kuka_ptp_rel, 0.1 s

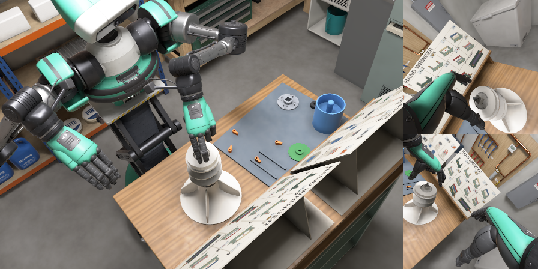R joints 103 63 -54 99 -90 97 -163, 472 -281 1275, 0 0 -100, 94 34 0, 96, tips 15 -12 123, 21 106 124, 4 106 125, -13 107 122, -28 104 102. L joints 99 22 -67 91 70 -87 37, 526 -19 1176, 0 4 -100, -88 47 2, 96, tips 14 8 124, 23 -103 125, 6 -103 126, -10 -41 59, -22 -40 53. Torso joints 285. Base. Camera 1040 -304 1964, -53 31 -79, 63 77 -12

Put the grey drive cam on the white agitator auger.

L: SET_little({little_x -0.1, little_y -1.1, little_z -1.0})
